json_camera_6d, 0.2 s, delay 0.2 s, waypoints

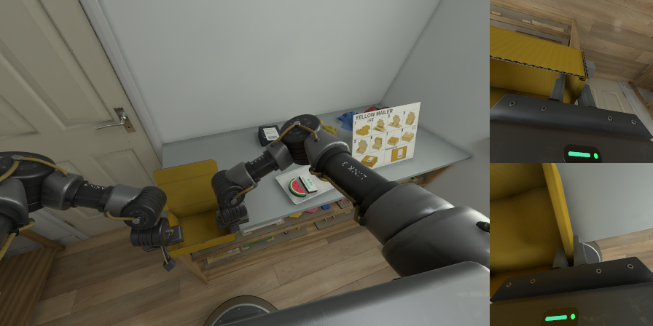R -50 243 687, -6 53 85, 96 -21 20, 9. L -264 288 632, -9 52 85, -95 21 -23, 21. Base. Head -11 46. Camera 1514, 0 -69 -72
{"right": {"position": [-0.050, 0.243, 0.687], "rotation": [-0.282, -0.821, 0.496, 0.958, -0.209, 0.198], "gripper": 0.009}, "left": {"position": [-0.264, 0.288, 0.632], "rotation": [0.296, 0.826, -0.479, -0.951, 0.206, -0.231], "gripper": 0.021}, "base": [0.000, 0.000, 0.000], "head": [-0.195, 0.807]}

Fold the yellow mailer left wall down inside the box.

{"right": {"position": [-0.050, 0.246, 0.689], "rotation": [-0.293, -0.820, 0.492, 0.955, -0.224, 0.194], "gripper": 0.004}, "left": {"position": [-0.268, 0.288, 0.631], "rotation": [0.303, 0.815, -0.494, -0.951, 0.227, -0.209], "gripper": 0.008}, "base": [0.000, 0.000, -0.001], "head": [-0.195, 0.807]}
